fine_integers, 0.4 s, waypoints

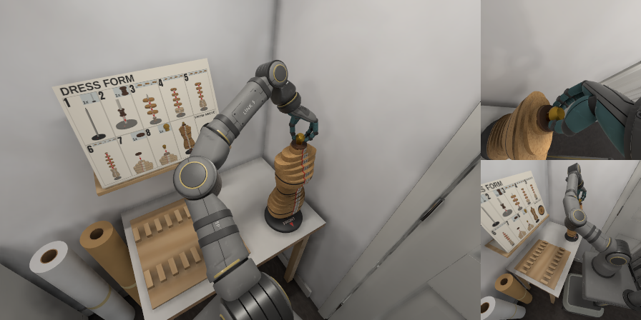R 261 -427 421, 0 -1 -100, -79 -61 1, 21, tips 9 19 104, 20 51 105, 5 53 106. Base. Camera -2 98 831, 52 -52 -67, -71 -71 0
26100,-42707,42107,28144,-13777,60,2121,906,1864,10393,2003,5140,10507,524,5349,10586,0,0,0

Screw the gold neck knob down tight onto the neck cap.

26179,-42644,42020,28887,-12213,12,2672,993,1603,10386,2027,5431,10508,563,5606,10537,10,-1,-2
